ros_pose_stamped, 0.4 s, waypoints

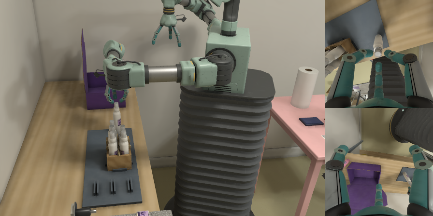R 342 -343 368, 0 0 -100, 0 100 0, 142, tips 0 -82 147, 71 41 147, -71 41 147. L 502 79 200, 0 0 -100, 52 -86 0, 32, tips 0 23 147, 21 -12 147, -21 -12 147. Base. Camera 32 1379 905, 16 -86 -48, -98 -20 3
right_pose: {position: {x: 0.3421, y: -0.3431, z: 0.3685}, orientation: {x: 0.000, y: -1.000, z: -0.001, w: 0.001}}
right_gripper: {position: 0.1421}
right_thumb: {thumb_x: 0.0000, thumb_y: -0.0818, thumb_z: 0.1467}
right_index: {index_x: 0.0707, index_y: 0.0408, index_z: 0.1467}
right_middle: {middle_x: -0.0707, middle_y: 0.0408, middle_z: 0.1467}
left_pose: {position: {x: 0.5025, y: 0.0790, z: 0.2004}, orientation: {x: -0.963, y: -0.268, z: 0.000, w: 0.001}}
left_gripper: {position: 0.0316}
left_thumb: {thumb_x: 0.0000, thumb_y: 0.0233, thumb_z: 0.1466}
left_index: {index_x: 0.0208, index_y: -0.0119, index_z: 0.1469}
left_middle: {middle_x: -0.0209, middle_y: -0.0122, middle_z: 0.1467}
base: {forward: 0.0000, left: 0.0000, turn_left: 0.000}

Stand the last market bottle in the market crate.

right_pose: {position: {x: 0.3423, y: -0.3425, z: 0.3685}, orientation: {x: 0.000, y: -1.000, z: 0.000, w: 0.001}}
left_pose: {position: {x: 0.5023, y: 0.0810, z: 0.1747}, orientation: {x: -0.963, y: -0.268, z: 0.001, w: 0.002}}
left_gripper: {position: 0.0166}
left_thumb: {thumb_x: 0.0000, thumb_y: 0.0157, thumb_z: 0.1466}
left_index: {index_x: 0.0133, index_y: -0.0075, index_z: 0.1469}
left_middle: {middle_x: -0.0138, middle_y: -0.0077, middle_z: 0.1467}
base: {forward: 0.0000, left: -0.0001, turn_left: 0.000}
